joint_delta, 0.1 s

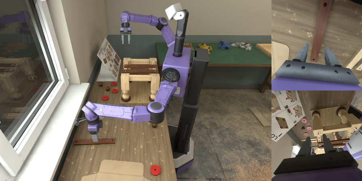R joints 138 41 62 82 110 114 73, 491 -166 342, -13 41 -90, -95 -31 0, 40. L joints 100 90 79 84 -55 -108 -133, 428 600 66, 0 0 -100, 32 -95 0, 55. Torso joints 687. Base. Camera 14 1183 897, 22 -77 -60, -96 -28 0

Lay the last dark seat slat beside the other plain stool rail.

L480493476495477554477500 B500500500
